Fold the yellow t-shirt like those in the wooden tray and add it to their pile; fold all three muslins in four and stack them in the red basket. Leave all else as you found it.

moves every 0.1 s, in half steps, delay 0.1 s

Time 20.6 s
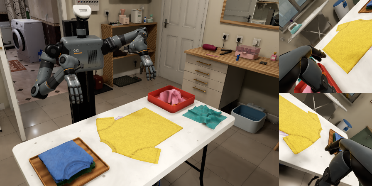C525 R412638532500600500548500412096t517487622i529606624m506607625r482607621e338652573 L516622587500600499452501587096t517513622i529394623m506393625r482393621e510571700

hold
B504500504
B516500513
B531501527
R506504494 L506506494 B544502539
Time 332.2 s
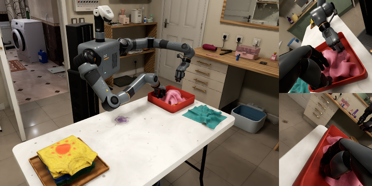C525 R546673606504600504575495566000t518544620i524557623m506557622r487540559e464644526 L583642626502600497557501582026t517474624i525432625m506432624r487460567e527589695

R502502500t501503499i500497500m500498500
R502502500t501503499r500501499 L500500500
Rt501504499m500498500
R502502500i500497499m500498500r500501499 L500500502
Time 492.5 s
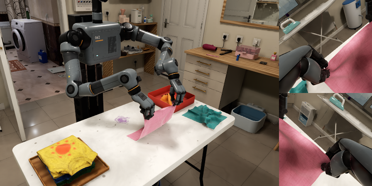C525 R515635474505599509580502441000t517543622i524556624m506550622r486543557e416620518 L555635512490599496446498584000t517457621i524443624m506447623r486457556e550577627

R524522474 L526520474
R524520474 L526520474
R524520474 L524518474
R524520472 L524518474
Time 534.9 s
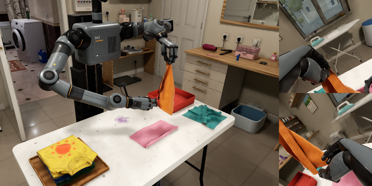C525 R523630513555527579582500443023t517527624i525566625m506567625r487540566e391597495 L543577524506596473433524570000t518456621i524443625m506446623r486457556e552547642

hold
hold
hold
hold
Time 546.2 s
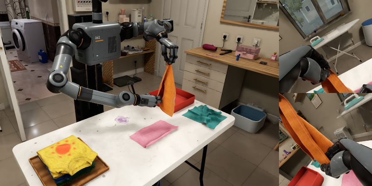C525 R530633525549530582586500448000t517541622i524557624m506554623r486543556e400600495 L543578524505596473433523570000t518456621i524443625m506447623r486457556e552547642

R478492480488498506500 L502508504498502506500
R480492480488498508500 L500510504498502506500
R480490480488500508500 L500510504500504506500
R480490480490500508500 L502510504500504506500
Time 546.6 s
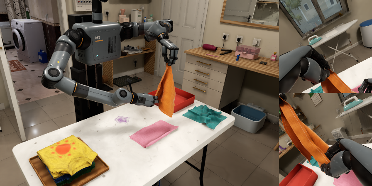C525 R526631521547540579586500449000t517541622i524557624m506554623r486543556e397592491 L543579525500596472433521571000t518456621i524443625m506447623r486457556e552548644

R478488480490500506500 L502510504498502506500
R478488480490500506500 L500510504498502506500
R480488480488500508500 L500510504498502508500
R480486480486498510500 L500512504496504510500
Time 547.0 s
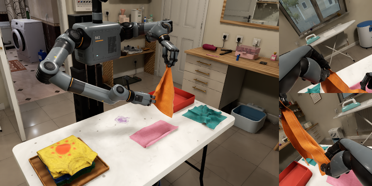C525 R521629516546548575586500448000t517541622i524557624m506554623r486543556e394584488 L543582525495596471433518572000t518456621i524443625m506447623r486457556e552549646

R478486478484498510500 L502514506492506512500
R478482478482500510500 L502514506492506514500
R478480480482500510500 L502514506492504514500
R478478478482498512500 L502516506490504514500
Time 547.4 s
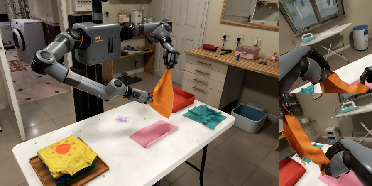C525 R517626512542560568586499448000t517541622i524557624m506554623r486543556e392571485 L543584526485593467435516574000t518456621i524443625m506447623r486457556e551550651

R478478478482498512500 L500518508490506514500
R478476480482500512500 L500518508492506514500
R480478482484500512500 L500518508492504514500
R482476484484500510500 L500518506490504514500
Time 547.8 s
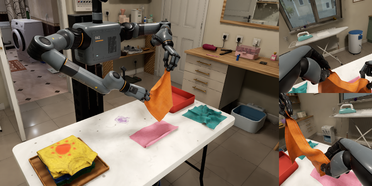C525 R512622507536572560586500449000t517541622i524557624m506554623r486543556e392555483 L543588528474588461436514575000t518456621i524443625m506447623r486457556e550552656

R484478484482498510500 L500520506490506514500
R486480484482498512500 L502520506490506514500
R488480488484498512500 L502520506490506512500
R490480490484498512500 L500520508490504512500
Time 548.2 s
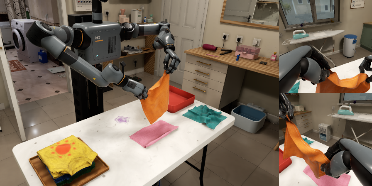C525 R508617503530581550586500449000t517541622i524557624m506554623r486543556e394540485 L542592529464582456438514577000t518456621i524443625m506447623r486457556e549554660

R490480490484498512500 L498520508490504512500
R492480488484500512500 L498520506490506512500
R494480488484500512500 L500520506490506510500
R496480490486500510500e514454520 L500518506492504510500
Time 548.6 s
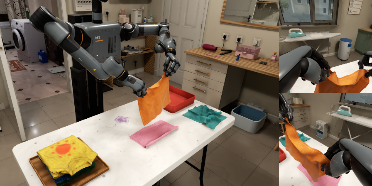C525 R506614500523588540586501449000t517541622i524557624m506554623r486543556e398525489 L542596530455575452440514578000t517456621i524443625m506447623r486457556e548556663

R494486494488498510500e502474514 L500516506494504508500
R490492496488498510500e504478512 L498514504492504508500
R494488496486498510500e508474514 L498518504492504510500
R496484494486498510500e510472516 L498522506492504510500
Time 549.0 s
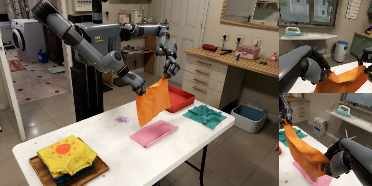C525 R505611498517593532587502450000t517541622i524557624m506554623r486543556e400518493 L541600531449569449441515579000t517456621i524443625m506446623r486457556e547558664

R498482498486498512500e510472516 L500522508490504510500
R498482498484500512500e510476514 L500520508490504510500
L500514504494502508500
R498496498
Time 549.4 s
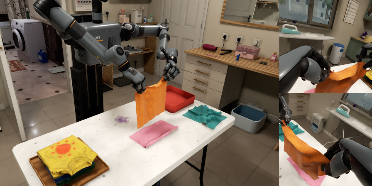C525 R504607497509597522587503450000t517541622i524557624m506554623r486543556e401512496 L541604532443562446442516580000t517456621i524443625m506446623r486457556e547559665

hold
hold
hold
hold
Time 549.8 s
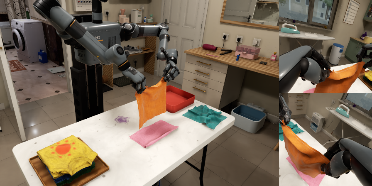C525 R504607497509597522587503450000t517541622i524557624m506554623r486543556e402512496 L541604532442561446442516580000t517456621i524443625m506446623r486457556e547559665

hold
hold
hold
hold
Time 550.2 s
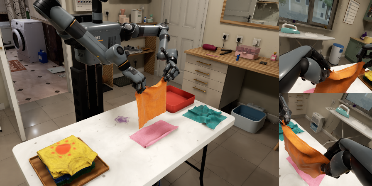C525 R504607497509597522587503450000t517541622i524557624m506554623r486543556e402512496 L541604532442561446442516580000t517456621i524443625m506446623r486457556e547559665

hold
hold
hold
hold
R500500500
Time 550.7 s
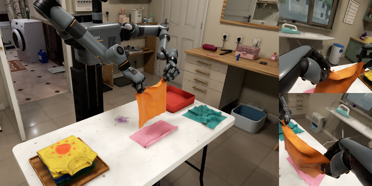C525 R504607497509597522587503450000t517541622i524557624m506554623r486543556e402512496 L541604532442561446442516580000t517456621i524443625m506446623r486457556e547559665

hold
hold
hold
hold
hold
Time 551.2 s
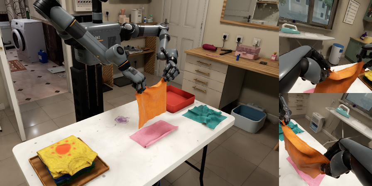C525 R504607497509597522587503450000t517541622i524557624m506554623r486543556e402512496 L541604532442561446442516580000t517456621i524443625m506446623r486457556e547559665

hold
hold
hold
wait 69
B493500499
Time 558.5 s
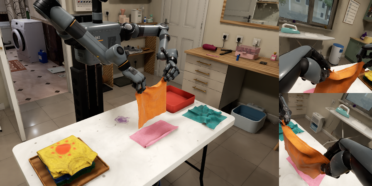C525 R504607497509597522587503450000t517541622i524557624m506554623r486543556e402512496 L541604532442561446442516580000t517456621i524443625m506446623r486457556e547559665

B479500496
B463500493
B452500490
B445501488
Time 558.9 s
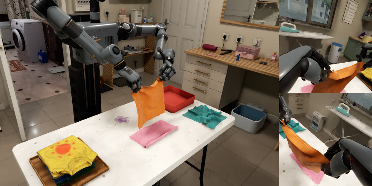C525 R496608503509597522586504449000t517541622i524557624m506554623r486543556e395512502 L533605537441561447443515581000t517456621i524443625m506446623r486457556e541559669

B445501487
B450501489
L506504496500500500500 B460500494
B474500496
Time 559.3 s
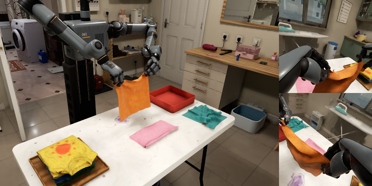C525 R474607517510597521584503446000t517541622i524557624m506554623r486543556e374512519 L513604550440561449446517583000t517456621i524443625m506446624r486457556e527559681

B489500499
hold
hold
hold
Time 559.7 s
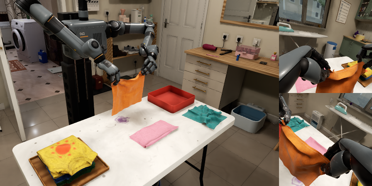C525 R471607520510597521584503446000t517541622i524557624m506554623r486543556e368512524 L510604553440561449447517583000t517456621i524443625m506446624r486457556e522559685

hold
hold
hold
hold
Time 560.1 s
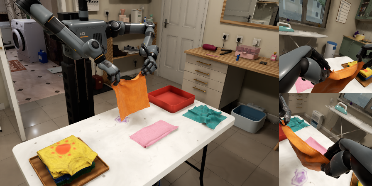C525 R471607520510597521584503446000t517541622i524557624m506554623r486543556e369512524 L510604553440561449447517583000t517456621i524443625m506446624r486457556e522559685

hold
hold
hold
hold
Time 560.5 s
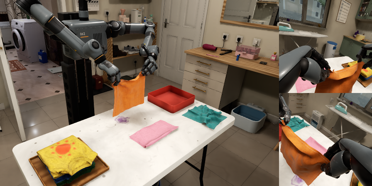C525 R471607520510597521584503446000t517541622i524557624m506554623r486543556e369512524 L510604553440561449447516583000t517456621i524443625m506446624r486457556e522559685

hold
hold
hold
hold
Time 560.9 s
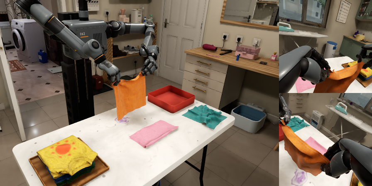C525 R471607520510597521584503446000t517541622i524557624m506554623r486543556e369512524 L510604553440561449447516583000t517456621i524443625m506446624r486457556e522559685

hold
hold
hold
hold
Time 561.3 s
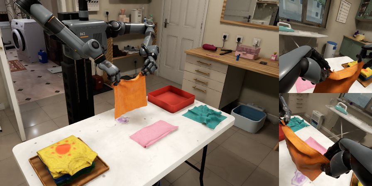C525 R471607520510597521584503446000t517541622i524557624m506554623r486543556e369512524 L510604553440561449447517583000t517456621i524443625m506446624r486457556e522559685

hold
hold
hold
hold
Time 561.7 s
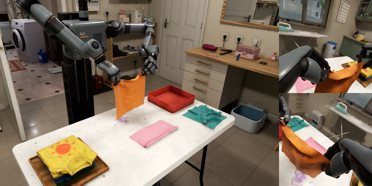C525 R471607520510597521584503446000t517541622i524557624m506554623r486543556e369512524 L510604553440561449447517583000t517456621i524443625m506446624r486457556e522559685

hold
hold
hold
hold
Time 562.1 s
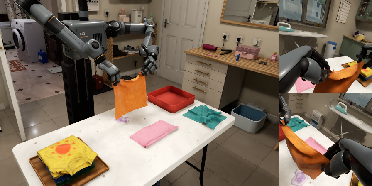C525 R471607520510597521584503446000t517541622i524557624m506554623r486543556e369512524 L510604553440561449447516583000t517456621i524443625m506446624r486457556e522559685

hold
hold
hold
hold
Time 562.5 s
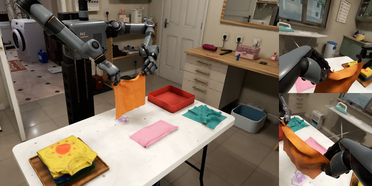C525 R471607520510597521584503446000t517541622i524557624m506554623r486543556e369512524 L510604553440561449447517583000t517456621i524443625m506446624r486457556e522559685

hold
R496502508500498500500 L494508510500498500500
R492506516e488512494 L488518520
R490508520500498500500e484518492 L484522524502496502500
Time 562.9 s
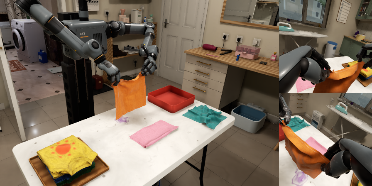C525 R470608521510597522584503446000t517541622i524557624m506554623r486543556e368512524 L509605554440561449446516582000t517456621i524443625m506446624r486457556e522560686

R488508518500496502500e486516492 L486520522502496502500
R490510516e488516492 L486520520502496502500
R490510514502498500500e488516492 L486520518
R490510514502496500500e488516494 L486520518502496500500
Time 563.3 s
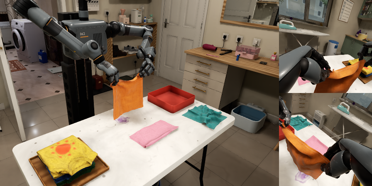C525 R468610524509597522585504448000t517541622i524557624m506554623r486543556e365515522 L506610559441561448443515581000t517456621i524443625m506447623r486457556e519567692

R492510514e490516494 L486518516500496500500
R492510514500498502500e492516494 L488518516500496502500
R490510512502498502500e490516494 L490516514
R490510512e488516494 L490514512502498500500
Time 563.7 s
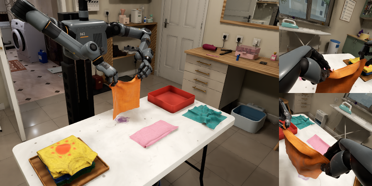C525 R466612527507597523586505450000t517541622i524557624m506554623r486543556e363519521 L504614562442561446441514579000t517456621i524443625m506447623r486457556e516573696

R490512510500498500500e486520492 L488512510
R490512510 L488512510
R490512510 L490512510
R494512508e492518494 L494512508
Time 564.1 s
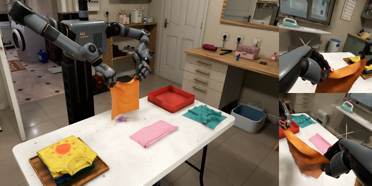C525 R464614529507597523587505451000t517541622i524557624m506554623r486543556e360523519 L501616564443562446440514579000t517456621i524443625m506447623r486457556e514576698

R496512506e492522492 L496512506
R500514502500502500500e498520492 L500514502
R502516498e504518492 L502514496
R506516494498502500500e506516492 L506516492
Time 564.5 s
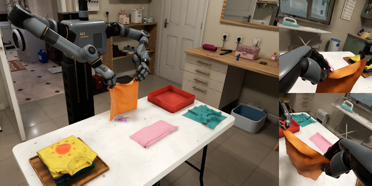C525 R463617530507597523586505450000t517541622i524557624m506554623r486543556e359527518 L501619565443562446440514579000t517456621i524443625m506447623r486457556e512578699

R510514490e510516492 L508516490
R512516488498502500500 L512516488
R512516486498502500500 L514514486
R514516484498502500500 L516516484
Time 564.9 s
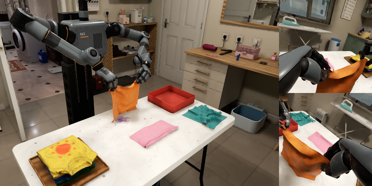C525 R466621528507597521586505449000t517541622i524557624m506555623r486543556e362530516 L503623563443562446440513579000t517456621i524443625m506447623r486457556e513580697

R516516484498502500500 L516516482
R516516482498502500500 L516518484
R514518482498504500500 L516518484
R514516484496504500500 L516516484
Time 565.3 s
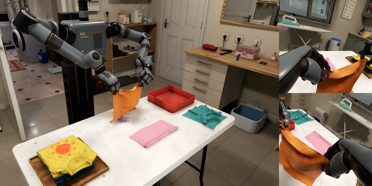C525 R469624524507598520585504447000t517541622i524557624m506555623r486543556e366532515 L506626559442562446441513579000t517456621i524443625m506447623r486457556e515582693

R516516482 L516516482
R518516482496502500500 L516516482
R518518480 L518516480
R518518480498502500500 L520518480
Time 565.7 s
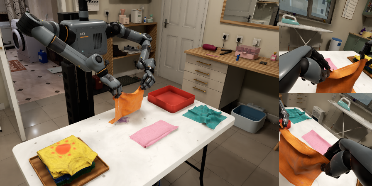C525 R473628520507598517584503446000t517541622i524557624m506554623r486543556e370534513 L510630556442562446441513579000t517456621i524443625m506447623r486457556e517583688

R518518480496502502500 L520518478
R520516478 L522518478
R520516478e530504498 L522516478
R520518478498502500500e528506498 L520516478
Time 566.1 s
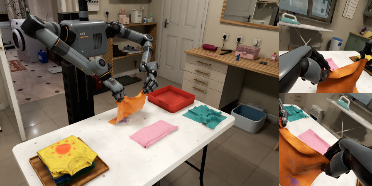C525 R477632516507599515583503445000t517541622i524557624m506555623r486543556e375537512 L514634551442562446441513579000t517456621i524443625m506447623r486457556e519583682

R520516478496502500500 L520516480
R518516478496502502500 L520516480
R518516480496502502500 L520516480
R518516482 L518514480
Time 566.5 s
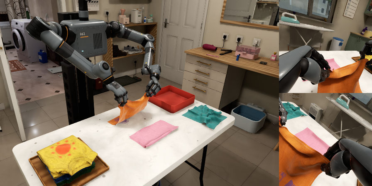C525 R481636511506599513583503444000t517541622i524557624m506555623r486543556e381538512 L519638546442562447441513579000t517456621i524443625m506447623r486457556e521582676

R518514482 L518514480500500498500
R518514482500500498500 L518514482
R516514480 L518514482498502496500
R516514480 L516514482
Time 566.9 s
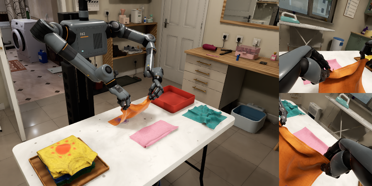C525 R485639507506599513582502443000t517541622i524557624m506554623r486543556e386541512 L523641542443562447441514580000t517456621i524443625m506447623r486457556e523581669

R516512482 L516514482
R516514484498500498500 L516514482500500498500
R516512482 L516512482500502496500
R516512482 L516512482
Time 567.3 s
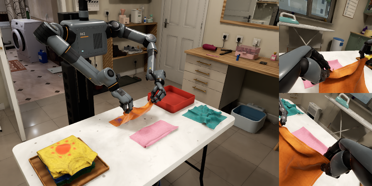C525 R489642503507599512582501443000t517541622i524557624m506554623r486543556e389544512 L526644538443563447442516580000t517456621i524443625m506447623r486457556e524579663

R516512482 L516512482
R514514484 L516512484500500498500
R514512484 L516510484498502496500
R514510484 L516510484
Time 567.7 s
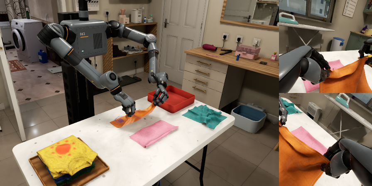C525 R492645499507599512583501444000t517541622i524557624m506554623r486543556e393547512 L530647534444564447444517581000t517456621i524443625m506447623r486457556e524578656

R514510484498502498500 L514510486500502498500
R508506490 L508506490500500498500
hold
R500498500
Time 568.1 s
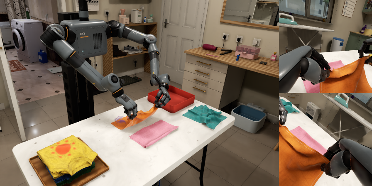C525 R495647497508599512582500443000t517541622i524557624m506554623r486543556e396549512 L532648532444564448445518581000t517456621i524443625m506447623r486457556e524578650

Re508494502
hold
hold
hold
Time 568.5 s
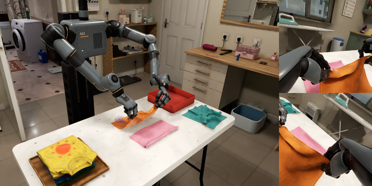C525 R495646497508599511582500443000t517541622i524557624m506554623r486543556e396548513 L532648532444564447445518581000t517456621i524443625m506447623r486457556e524578650

hold
hold
R498500500
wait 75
R494502506 L494500506500502496500
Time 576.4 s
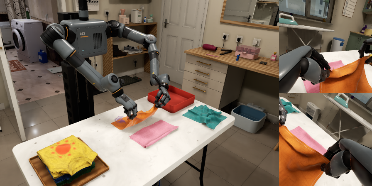C525 R494647497508599511582500443000t517542622i524557624m506555623r486543556e396548513 L532648532444564447445518581000t517456621i524443625m506447623r486457556e524578650

R490502510498500496500 L488500510498504490500
R488502514496500494500 L488500512496504488500
R488502514496500494500 L488500512496504488500
R488504514496500494500 L488502512498504488500
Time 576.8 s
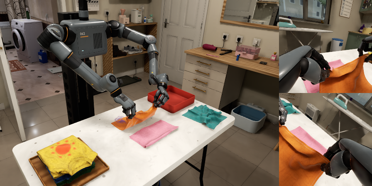C525 R493647499510599509582497443000t517542622i524557624m506555623r486543556e392551511 L530649534448567448448523582000t517456621i524443625m506447623r486457556e523580654

R488506512496502494500 L488504512498504490500
R488506512496502494500 L486502514496502490500
R488506514496500494500 L488502514496502488500
R488508516496500494500 L486504514496506486500
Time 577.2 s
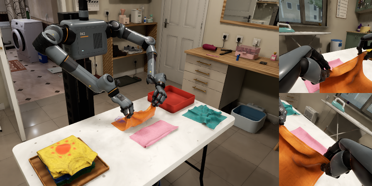C525 R490648501515599506581491442000t518542622i524557624m506555623r486543556e386556510 L527649536452570447452529583000t517456621i524443625m506447623r486457556e522584659

R488508514494502492500 L486506514494508486500
R486510514494502492500 L486510514494508486500
R486512514496500492500 L486510514494506484500
R486512516496500492500 L484510516494506484500
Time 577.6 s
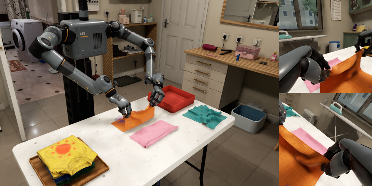C525 R487650504520598502580485442000t518542622i524557624m506555623r486543556e381561510 L525651539458573447460537584000t517456621i524443625m506446623r486457556e521587664

R486514516494502492500 L484512516492508484500
R486514516494502492500 L486512516492508484500
R488514516496500492500 L486514514494508486500
R486516514496500492500 L486514514494508486500
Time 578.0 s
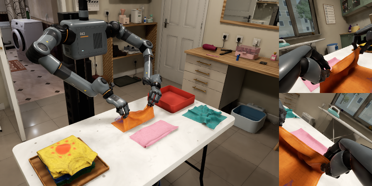C525 R484653507526597498578478442000t518542622i524557624m506555623r486543556e376567510 L522654543464576445469546583000t517456621i524443625m506447623r486457556e518592668

R486516514494502492500 L486512514494508484500
R486516516494502492500 L484514516494508486500
R488514516494502494500e492518504 L486514516494510486500
R488516514494502494500 L488514514494512486500
